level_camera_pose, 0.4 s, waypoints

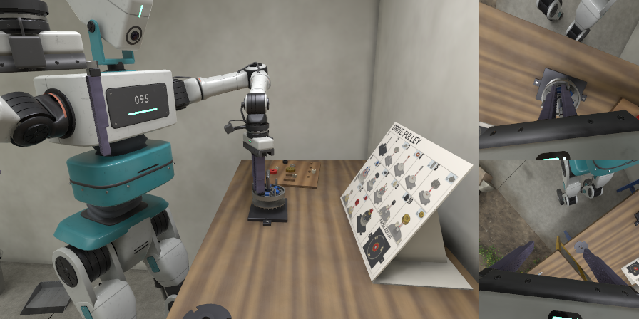R -275 112 419, 0 100 1, 82 -1 57, 128. L 43 365 872, 0 100 0, -34 0 94, 12. Camera 1273, -1 30 95, 100 5 0
R431528355500600501582499557128 L511591468500600500466500594012

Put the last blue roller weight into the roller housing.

L511592468500600500466500594027
